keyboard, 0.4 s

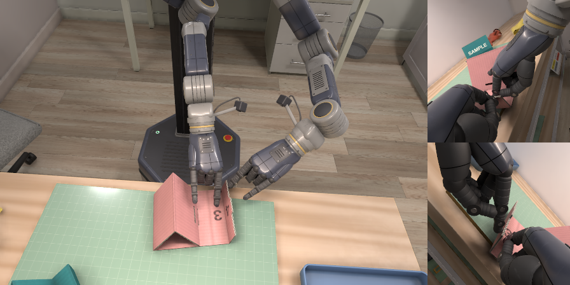R 19 666 436, -2 99 -15, 22 -14 -97, 0, tips 26 82 92, 16 112 121, 5 40 64, -10 38 59, -39 124 84. L 113 641 435, -34 94 0, 76 27 59, 0, tips 25 -80 93, 19 -102 125, 5 -41 64, -10 -37 59, -28 -103 103. Base. Camera 675, 3 76 65, 100 -4 0

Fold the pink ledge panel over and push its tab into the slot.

R> a9 s4 q9 L> d15 f8 w5 q4
